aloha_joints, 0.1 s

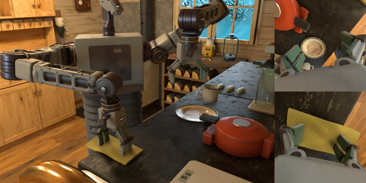R joints 97 22 -99 89 96 -83 111, 572 0 915, 1 2 -100, -70 -72 -2, 98. L joints -16 126 32 116 126 -85 40, 458 297 1105, 0 0 -100, 0 -100 0, 112. Torso joints 277. Camera 1309 8 1383, -94 10 -34, 12 99 -3
[-0.288, 2.201, 0.567, 2.025, 2.198, -1.480, 0.697, 1.00, 1.690, 0.383, -1.724, 1.559, 1.676, -1.440, 1.934, 0.88, 0.277]

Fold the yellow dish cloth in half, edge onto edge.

[-0.288, 2.202, 0.567, 2.024, 2.198, -1.480, 0.697, 1.00, 1.679, 0.494, -1.727, 1.711, 1.605, -1.346, 1.989, 0.91, 0.277]
